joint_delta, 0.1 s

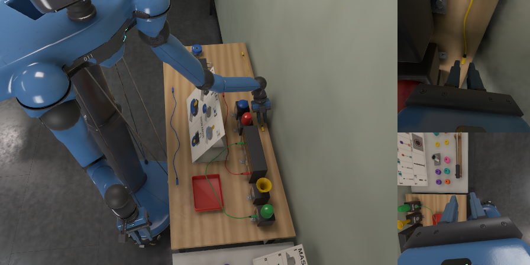R joints 17 -9 140 0 -105 -154, 404 -315 313, 42 -13 -90, -64 -75 -19, 30. L joints 51 25 49 26 -71 -110, 466 544 57, 37 -20 -91, 75 64 16, 20. Torso joints 832. Base. Camera 697 -403 1379, -30 44 -85, 82 57 0

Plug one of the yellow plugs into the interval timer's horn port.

L487532405511563481500
